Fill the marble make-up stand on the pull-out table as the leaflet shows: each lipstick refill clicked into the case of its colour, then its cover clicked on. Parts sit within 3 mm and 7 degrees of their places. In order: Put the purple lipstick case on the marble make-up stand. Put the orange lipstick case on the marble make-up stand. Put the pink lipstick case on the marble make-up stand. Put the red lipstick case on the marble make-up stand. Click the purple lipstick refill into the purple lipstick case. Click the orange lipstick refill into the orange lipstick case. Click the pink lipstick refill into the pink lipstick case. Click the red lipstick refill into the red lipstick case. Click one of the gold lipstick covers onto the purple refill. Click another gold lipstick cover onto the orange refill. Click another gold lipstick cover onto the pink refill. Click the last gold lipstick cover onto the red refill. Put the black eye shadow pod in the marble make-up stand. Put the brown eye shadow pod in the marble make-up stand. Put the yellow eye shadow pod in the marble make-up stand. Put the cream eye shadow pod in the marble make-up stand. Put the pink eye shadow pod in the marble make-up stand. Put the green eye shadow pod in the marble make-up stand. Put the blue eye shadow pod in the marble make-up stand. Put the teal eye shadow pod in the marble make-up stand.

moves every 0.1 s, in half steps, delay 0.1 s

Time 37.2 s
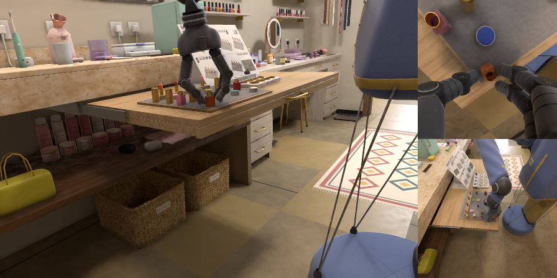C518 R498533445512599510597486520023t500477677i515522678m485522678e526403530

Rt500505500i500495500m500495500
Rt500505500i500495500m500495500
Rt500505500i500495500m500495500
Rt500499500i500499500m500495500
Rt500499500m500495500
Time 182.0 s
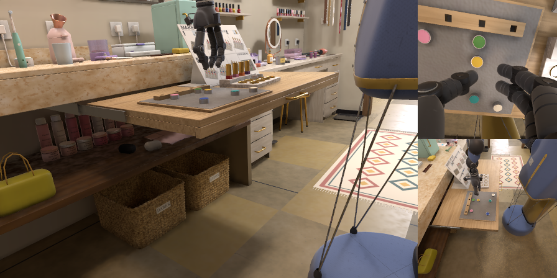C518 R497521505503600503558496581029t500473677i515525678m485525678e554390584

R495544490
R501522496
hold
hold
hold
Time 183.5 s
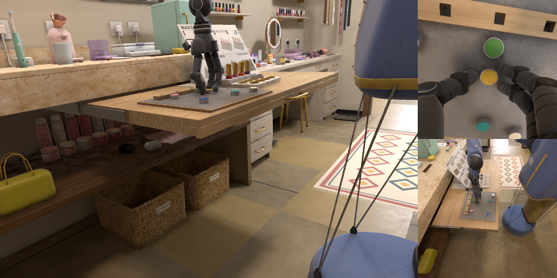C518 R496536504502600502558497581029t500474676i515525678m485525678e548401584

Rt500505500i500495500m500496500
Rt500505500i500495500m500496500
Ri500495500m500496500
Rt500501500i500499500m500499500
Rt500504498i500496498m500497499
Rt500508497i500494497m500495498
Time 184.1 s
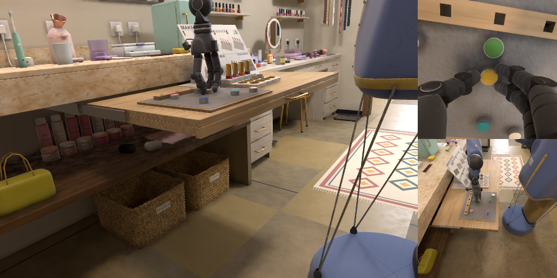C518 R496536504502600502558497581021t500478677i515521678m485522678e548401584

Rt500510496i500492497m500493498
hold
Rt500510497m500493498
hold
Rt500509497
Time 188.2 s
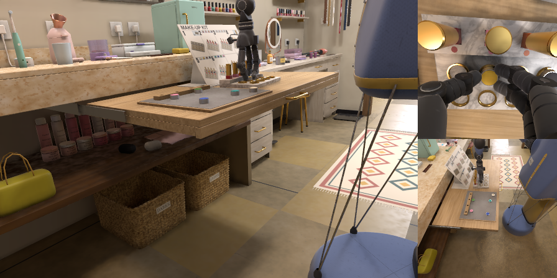C518 R538533557502600504556496582019t500479676i515520678m485521678e599400628

Rt500502499i500498499m500498499
Rt500499500i500501500m500501500
Rt500498500i500502500m500502500
Rt500497499i500504500m500504500
hold
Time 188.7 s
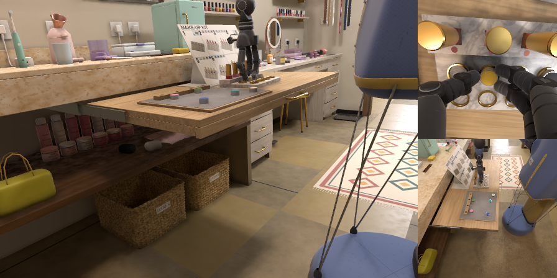C518 R538533557502600504556496582024t500476677i515522678m485523678e599400628

Rt500499500
Rt500499500m500500501
hold
Rt500499500
R501492496
R501464496
R501432498
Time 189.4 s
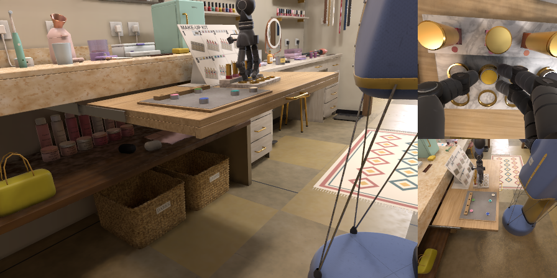C518 R538531557502600503556496582028t500474676i515524678m485525679e600398628

R501412498e539452492
R502408494e537450489
R499424478e520460486
R497446459e494468479
R495468429e462474468
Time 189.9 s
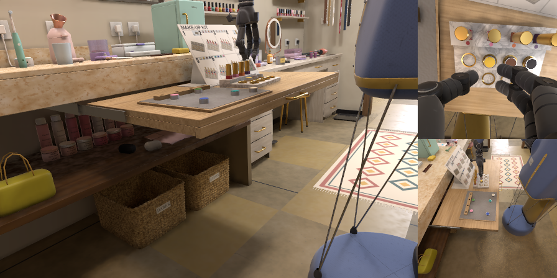C518 R538510552501600504556496582028t500474676i515524678m485525679e606386623

R493484403e438478458
R493496390498502499500e426484450
R494502386e423490446
R494508386e418496443
R494512386e417500438
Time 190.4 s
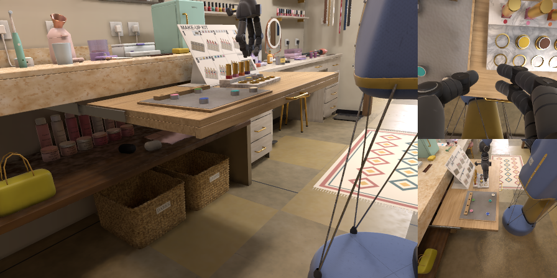C518 R536510521502600504557496582028t500474676i515524678m485525679e585380607

R494518388e417504438
R494530394e417514440
R495550410497502501500e418532449
R497562434e427546460
R500560462e448546480
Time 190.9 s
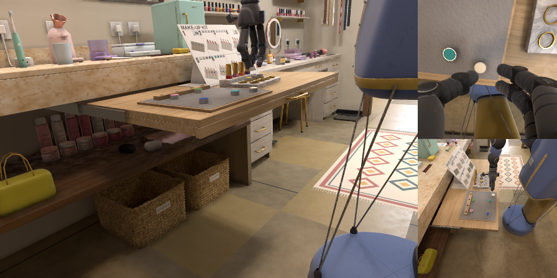C518 R535521499502600504558496581028t500474676i515524678m485525679e562384589

R501546485e471538499
R501524496e489524507
Re499512510
hold
hold
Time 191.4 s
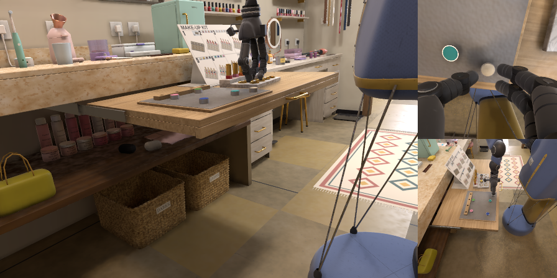C518 R535527497502600503558497581028t500474676i515524678m485525679e557389588

R501522496t500497500i500503500m500503499
R499544496
R499544496m500503500
R501530498e487522502
R503514499e497508503
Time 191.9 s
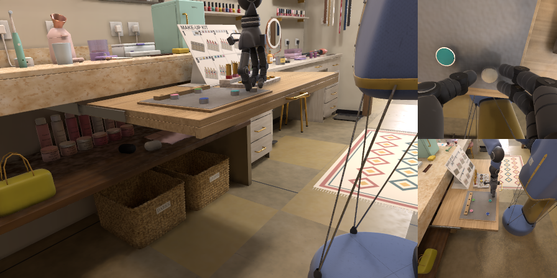C518 R535536497502600503558497581034t500471676i515527678m485528678e553396587

hold
R501498496500500500500
R501498496
Rt500503501i500497501m500495500
Rt500504501i500496501
Rt500504500i500495500m500494500
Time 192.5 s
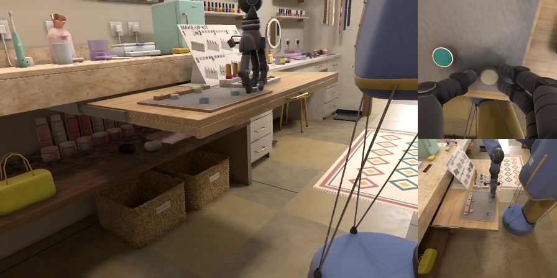C518 R535536497502600502558497581030t500472677i515526678m485525678e553396587

Rt500506500i500494500m500494500
Rt500506500i500494500m500494500
R501498498t500505500i500494500m500494500
Rt500502499i500498499m500499499
Rt500506497i500496498m500497498
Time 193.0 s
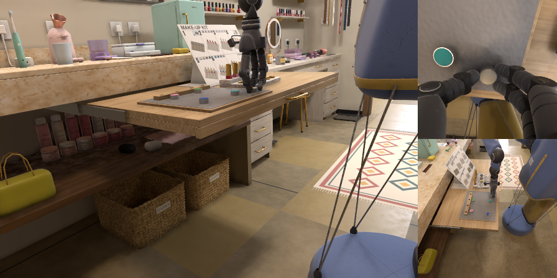C518 R535536497502600502558497581022t500476678i515520679m485519679e553396587

Rt500510496i500494497m500494497
Rt500511496i500492497m500492497
hold
Rm500493498
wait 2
R501468498
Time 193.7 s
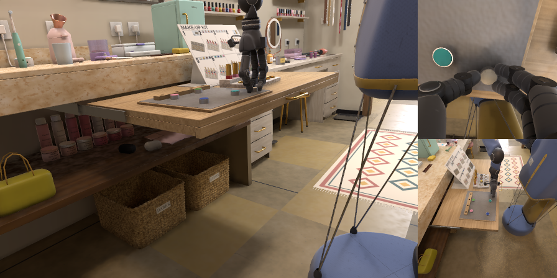C518 R535536497502600502558497581019t500478676i515520678m485518678e553396587

R500436500
R501414511e552444520
R499410527e566442531
R497418554e577454547
R495436577501498498500e583470560
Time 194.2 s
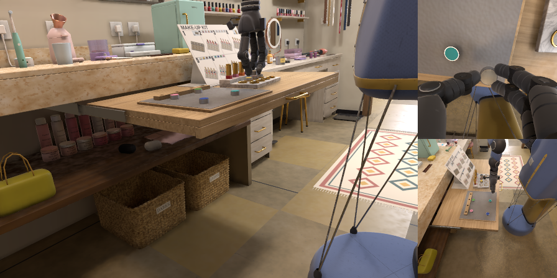C518 R535516504501600503558497581019t500478676i515520678m485517677e568382594

R494460591e581488566
R494476599
R493486601503500499500
R494492599
R493498597504498499500e560512548
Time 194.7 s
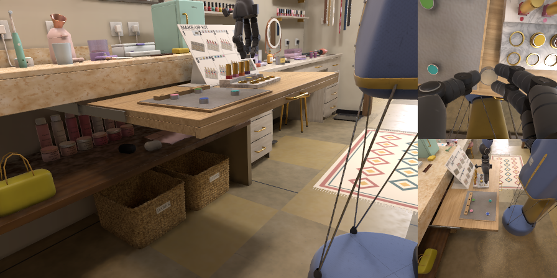C518 R532509531502600502557497582018t500478676i515520678m485517677e589382612

R496504587i500491497m500496499e552512541
R496512562e532516530
R499520535
R500514513
R500502500
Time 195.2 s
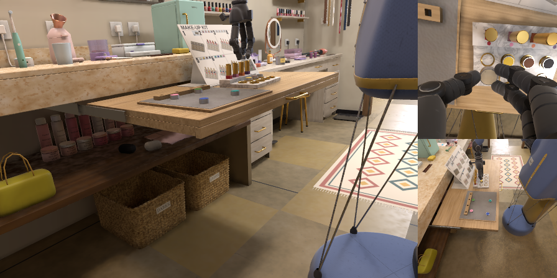C518 R531513546503600503556496583019t500478676i515520678m485518678e597386618

hold
hold
R499520496
R499544496
R499556496
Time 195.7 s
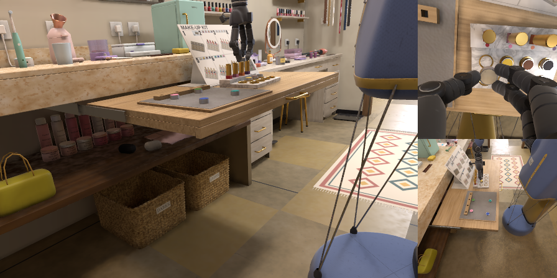C518 R531518546502600504556496582019t500478676i515520678m485518678e594389619

R501558496e475534506
R503554497
R501546496
R501536498
R501524498
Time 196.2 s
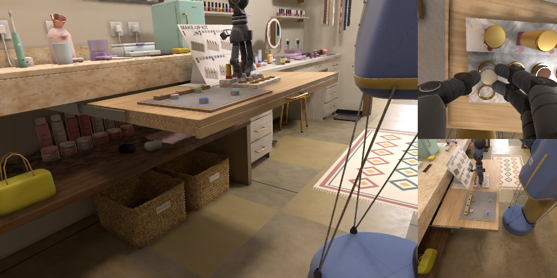C518 R531531545503600504556495583019t500478676i515520678m485518678e587397620

hold
R501500496
hold
hold
Rt500505499i500496499m500497499
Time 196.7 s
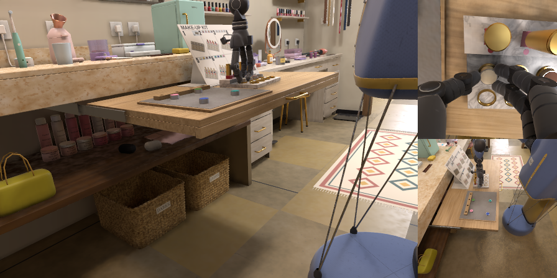C518 R531533545502600504556496583019t500478676i515520678m485518678e586398620

Rt500499500i500499500m500499500
Rt500499500i500502500m500502500
Rt500498500i500503500m500503500
Rt500497500i500504500m500504500
hold
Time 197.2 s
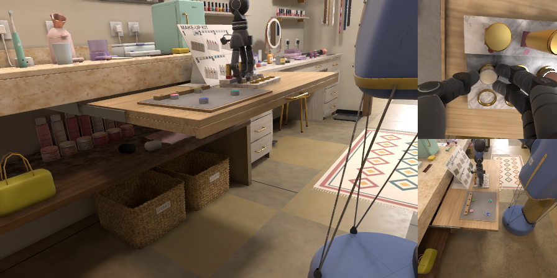C518 R531533545502600504556496583025t500474677i515523678m485520677e586398620

Rt500499500m500504501
hold
Rm500503500
hold
R501480498
R501454498
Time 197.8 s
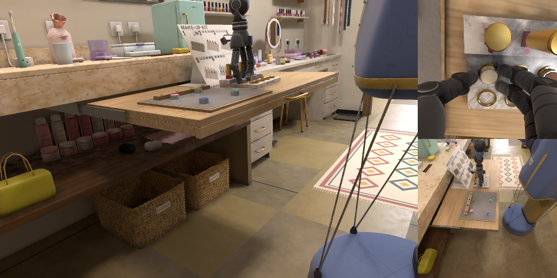C518 R531533545502600504556496582029t500474677i515524678m485525678e587397620

R501428498e532456494
R501412496
R496414492
R489432488501502498500
R471454473501504498500
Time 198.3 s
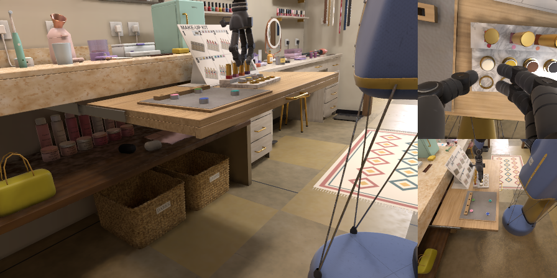C518 R531513545502600504557496582029t500474677i515524678m485525678e595385617

R449470451500506500500e455480459
R433482437500508500500e434486446
R426492431500508500500e426498445
R425500428500508500500e422508444
R427504429499510502500e424510443
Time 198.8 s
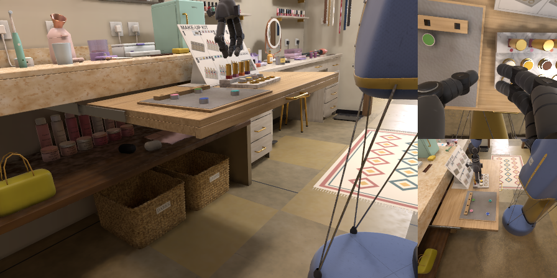C518 R513508528503600504562495578029t500474677i515524678m485525678e577382602

R426504431499510502500e429512442
R424502430499508502500e431514441
R425504428499508502500e433518441
R425504428499510502500e435518438
R425506428499508502500e438518435
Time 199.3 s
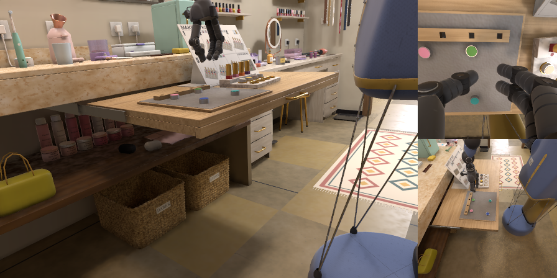C518 R494510511504600503568495573029t500474677i515524678m485525678e558385584

R425506428499508504500e442520434
R426512431499508504500
R429524434499510502500
R440540442499508502500
R454556455501506503500
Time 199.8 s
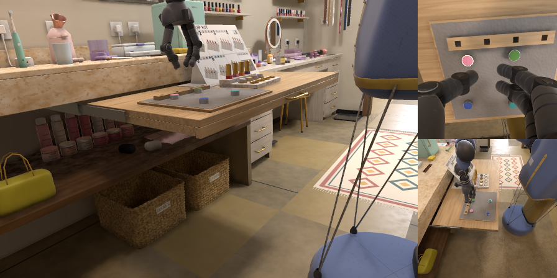C518 R474515493504600502574496567029t500474677i515524678m485525678e542392565

R472560471501506504500
R487550487499506504500
R499530497
hold
hold
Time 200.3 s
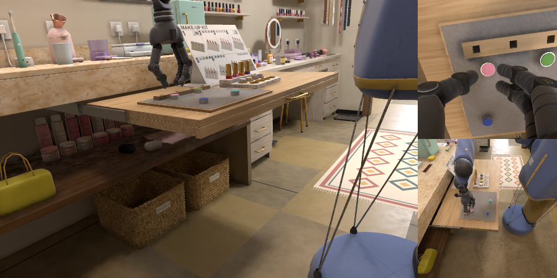C518 R468527488503600502577497564029t500474677i515524678m485525678e536401562

hold
hold
R506468502500498500500t500499500i500501500
R513436511500494500500e525456506
R533424528500492500500
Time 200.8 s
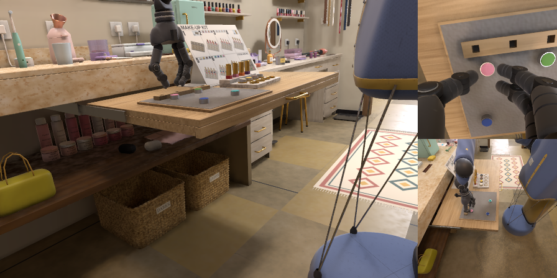C518 R469523488502600502576497565029t500473677i515525678m485525678e539396563

R555432544500492500500
R569452559500492500500
R577472571501490498500
R581486574501490498500
R583492573501490498500e563486576
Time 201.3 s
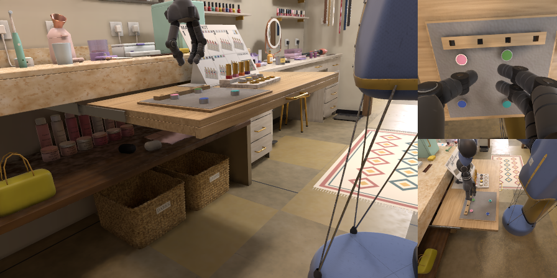C518 R486510504501600502571498571030t500473677i515525678m485525678e556386582

R585494573501490496500e568486574
R584492571501490498500e569490570
R584494571501490498500e572496573
R583494573501490498500e577498572
R583496573501490498500e581500567
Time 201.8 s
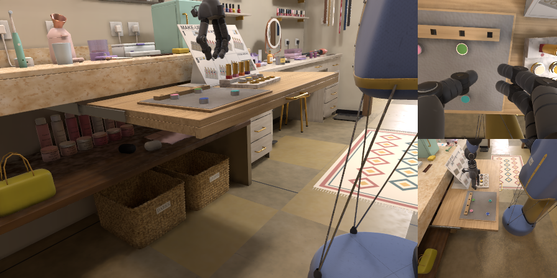C518 R508508525501600502563498577030t500473677i515525678m485525678e577383603

R581496572501492498500e584502564
R578500569501492498500e581508561
R572510562501492496500e572514556
R551518543501494496500
R526522522501496498500
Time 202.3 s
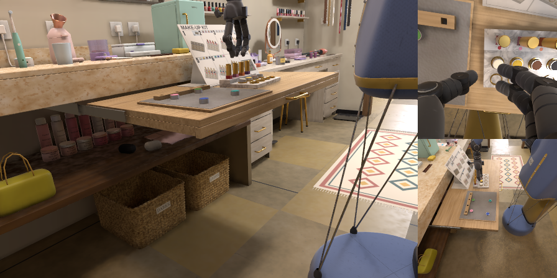C518 R530510544501600502557498582030t500473677i515525678m485525678e597385618

R510516508
hold
hold
hold
R501522496
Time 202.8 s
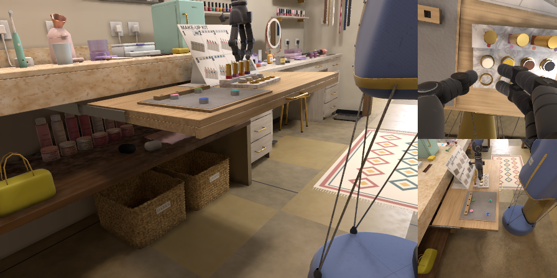C518 R531513546502600502556498583030t500473677i515525678m485525678e597386619

R502548494
R501560496e473536506
R501556496
R501542496
R501528496
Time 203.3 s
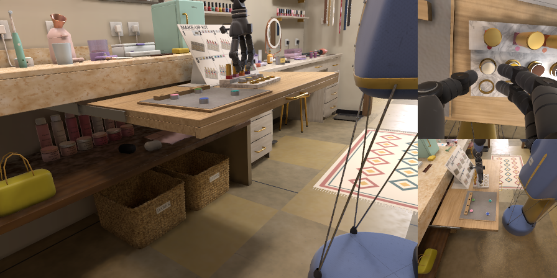C518 R531527545502600502556497583030t500473677i515525678m485525678e591394620

R503512497
hold
R501498498
hold
hold
hold
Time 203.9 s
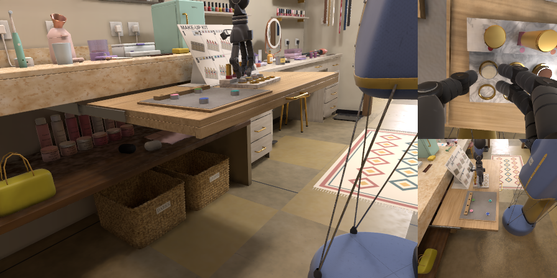C518 R531529545502600502556497583030t500473677i515525678m485525678e590396621

R501508498
R499520497
R499520497
R499514497
R501504498502500501500
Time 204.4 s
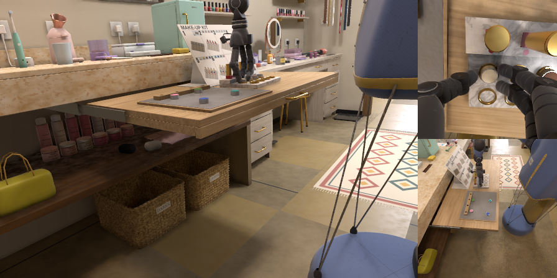C518 R531533545502600502556497583030t500473677i515525678m485525678e588399621

hold
hold
hold
Rt500505500i500496500m500496500
Rt500506500i500495500
Ri500495500m500496500
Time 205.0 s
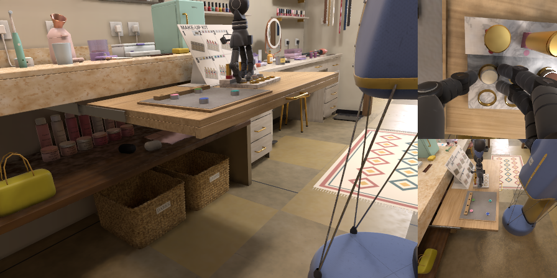C518 R531533546502600503556497583024t500476677i515523678m485523678e587398621

Rt500506500i500495500m500496500
Rt500501500i500499500m500495500
Rt500503499i500498499m500499500
Rt500506497i500495498m500497498
Rt500510496i500493497m500495497
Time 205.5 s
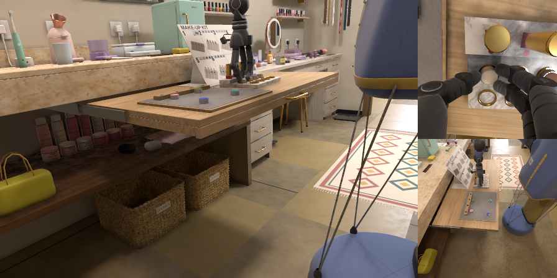C518 R531533546502600503556497583020t500478677i515521678m485521678e587398621

Rt500507497i500494498m500495498
hold
Rt500506498i500494499
Rt500503499i500496499m500499500
hold
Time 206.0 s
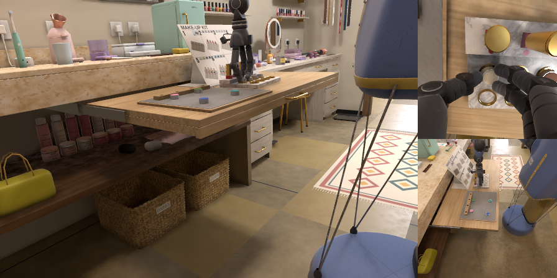C518 R531533545502600503556497583016t500481676i515519678m485519677e587398621

hold
Ri500497499
R503500499
hold
R503502499
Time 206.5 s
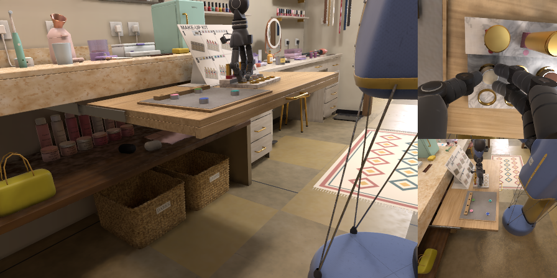C518 R531533546502600503556497583016t500481676i515519678m485519677e588398621

hold
hold
Rt500502500i500498500
Rt500501500i500500501
Rt500499500i500502500m500502500
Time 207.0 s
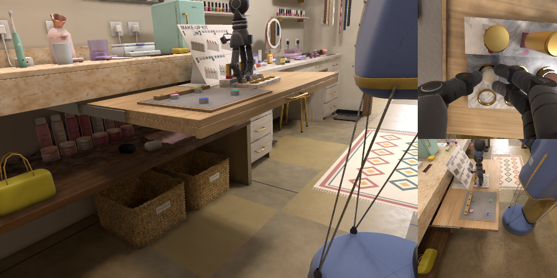C518 R531533546502600503556497583017t500480676i515519678m485518677e588398621

Rt500498499i500503500m500504500
Rt500497500i500504500
Ri500503500m500503501
Rt500498500i500502500m500502500
Rt500499500
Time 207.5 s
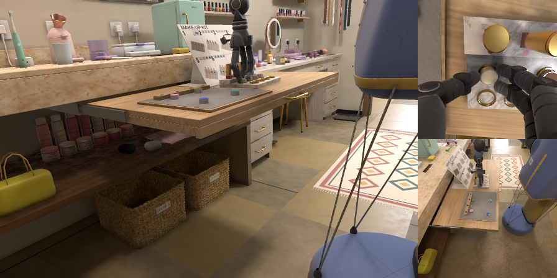C518 R531533546502600503556497583024t500476676i515523678m485522677e588399621

Rt500498500
Ri500501500m500501501
Rt500498500m500501501
Rm500502501
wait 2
R501468496e516482501
R501438496e530462498
R501416496e539454498
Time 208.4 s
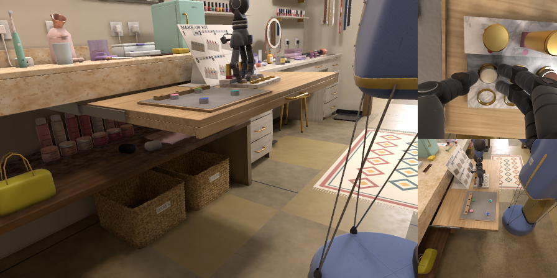C518 R531529546501600502556497583028t500474676i515524678m485525678e591394620

R499412496e537454496
R492424491e525460489
R481444481501504498500e501472484
R460464463501506498500e468482470
R440476446500506500500e443486455
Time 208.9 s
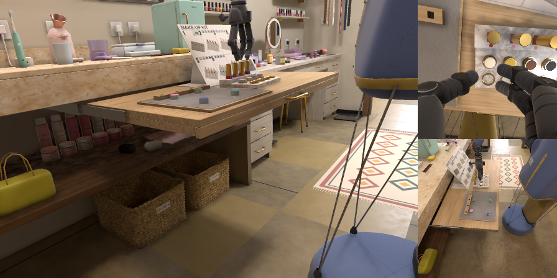C518 R528510543502600502557497582028t500474676i515524678m485525678e593384615

R429490434500508500500e427494448
R427496429500508500500e422502444
R425502428500508500500e420508443
R427504429499510502500e424512443
R425502428499510502500e428512440
